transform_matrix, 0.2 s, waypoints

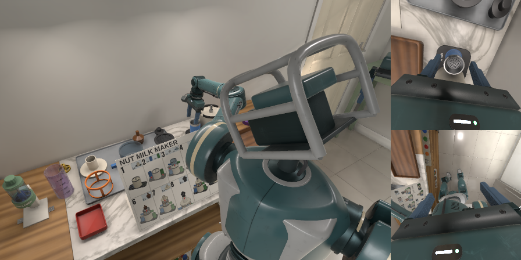R 333 -116 1419, 0 0 -100, 0 -100 0, 110. L 409 621 999, -18 5 -98, 32 95 -1, 68. Base. Camera -364 -83 1734, 59 52 -62, 66 -75 0
right matrix: 1.000 0.000 -0.001 0.333 0.000 -1.000 0.000 -0.116 -0.001 0.000 -1.000 1.419; gripper: 0.110
left matrix: -0.931 0.316 -0.183 0.409 0.312 0.949 0.054 0.621 0.191 -0.007 -0.982 0.999; gripper: 0.068
base: 0.000 0.000 0.000

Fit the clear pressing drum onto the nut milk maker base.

right matrix: 1.000 0.000 0.000 0.333 0.000 -1.000 0.000 -0.116 0.000 0.000 -1.000 1.419
left matrix: -0.928 0.316 -0.195 0.366 0.311 0.949 0.056 0.633 0.203 -0.009 -0.979 1.014; gripper: 0.074
base: 0.001 0.000 0.000
